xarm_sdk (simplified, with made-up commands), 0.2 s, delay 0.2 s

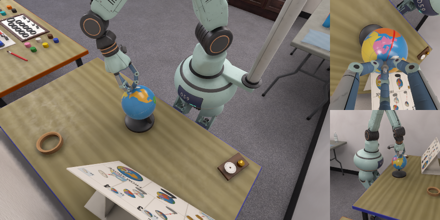R 317 -144 214, -11 39 -92, -1 92 39, 11, tips 0 -13 146, 11 6 146, -13 7 146. Base. Camera 662 270 741, -51 -35 -78, -63 78 6
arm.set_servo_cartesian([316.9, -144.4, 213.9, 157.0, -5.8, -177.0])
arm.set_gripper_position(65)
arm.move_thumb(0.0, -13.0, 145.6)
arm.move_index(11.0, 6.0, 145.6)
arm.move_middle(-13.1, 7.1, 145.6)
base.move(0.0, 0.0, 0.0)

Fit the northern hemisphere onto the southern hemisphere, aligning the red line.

arm.set_servo_cartesian([318.6, -143.2, 211.9, 156.6, -2.1, -168.9])
arm.set_gripper_position(0)
arm.move_thumb(-2.0, 2.6, 136.7)
arm.move_index(-7.1, -3.9, 134.7)
arm.move_middle(9.6, -3.5, 131.6)
base.move(-0.2, 0.2, 0.0)
